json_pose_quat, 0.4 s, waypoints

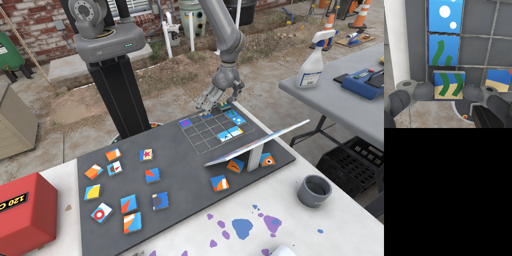R 491 377 46, 0 -7 -100, -3 -100 7, 39, tips 0 -32 158, 30 115 165, 0 31 161, -30 115 165. Base. Camera 1075 -62 590, -66 30 -69, 48 87 -8
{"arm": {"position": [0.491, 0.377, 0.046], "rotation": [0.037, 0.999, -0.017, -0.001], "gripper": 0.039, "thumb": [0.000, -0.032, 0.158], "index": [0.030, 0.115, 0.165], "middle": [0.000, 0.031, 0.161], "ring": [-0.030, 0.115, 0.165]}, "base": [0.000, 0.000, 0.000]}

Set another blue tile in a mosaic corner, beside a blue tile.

{"arm": {"position": [0.489, 0.389, 0.041], "rotation": [0.033, 0.999, -0.022, 0.000], "gripper": 0.024, "thumb": [0.000, -0.030, 0.158], "middle": [0.000, 0.028, 0.159], "ring": [-0.030, 0.114, 0.165]}}
